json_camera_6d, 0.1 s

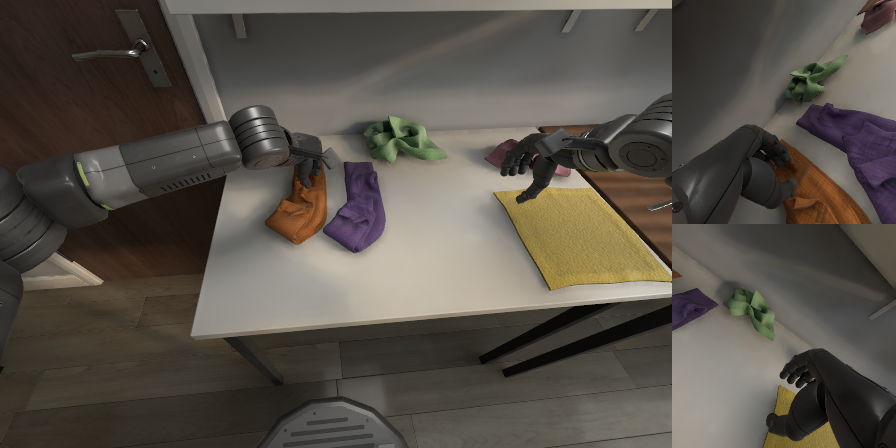R 341 -78 516, -2 55 84, -2 -84 55, 52, tips 15 13 124, 21 80 125, 4 80 125, -13 81 122, -28 83 109. L -56 -105 603, 3 50 86, -33 82 -47, 23, tips 15 -28 124, 21 -65 125, 4 -66 126, -13 -66 121, -28 -68 109. Base. Head -5 42. Camera 468, 1 -61 -79
{"right": {"position": [0.341, -0.078, 0.516], "rotation": [-1.000, 0.004, -0.024, -0.017, -0.837, 0.546], "gripper": 0.052, "thumb": [0.015, 0.013, 0.124], "index": [0.021, 0.080, 0.125], "middle": [0.004, 0.080, 0.125], "ring": [-0.013, 0.081, 0.122], "little": [-0.028, 0.083, 0.109]}, "left": {"position": [-0.056, -0.105, 0.603], "rotation": [0.943, 0.273, -0.190, -0.331, 0.820, -0.466], "gripper": 0.023, "thumb": [0.015, -0.028, 0.124], "index": [0.021, -0.065, 0.125], "middle": [0.004, -0.066, 0.126], "ring": [-0.013, -0.066, 0.121], "little": [-0.028, -0.068, 0.109]}, "base": [0.000, 0.000, 0.000], "head": [-0.087, 0.732]}

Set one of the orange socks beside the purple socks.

{"right": {"position": [0.341, -0.077, 0.517], "rotation": [-1.000, 0.004, -0.024, -0.017, -0.837, 0.547], "gripper": 0.052, "thumb": [0.015, 0.013, 0.124], "index": [0.021, 0.081, 0.125], "middle": [0.004, 0.081, 0.125], "ring": [-0.012, 0.080, 0.122], "little": [-0.028, 0.083, 0.109]}, "left": {"position": [-0.056, -0.106, 0.602], "rotation": [0.947, 0.264, -0.182, -0.320, 0.823, -0.469], "gripper": 0.023, "thumb": [0.015, -0.028, 0.124], "index": [0.021, -0.065, 0.125], "middle": [0.004, -0.066, 0.126], "ring": [-0.013, -0.066, 0.121], "little": [-0.028, -0.068, 0.109]}, "base": [0.000, 0.000, 0.000], "head": [-0.087, 0.732]}
